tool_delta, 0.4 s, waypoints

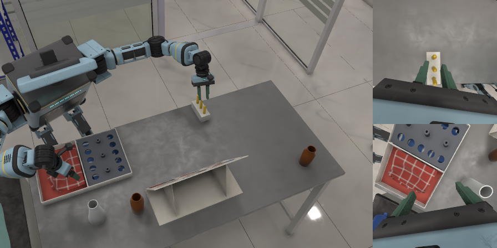R -451 1317 759, 12 96 24, 90 0 -44, 100. L 143 1371 1257, 10 90 -42, -98 1 -21, 30. Base. Camera 2361, 3 79 62, 100 -4 0

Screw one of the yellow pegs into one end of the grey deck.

R500500500 L503499584500500500500 B500500500
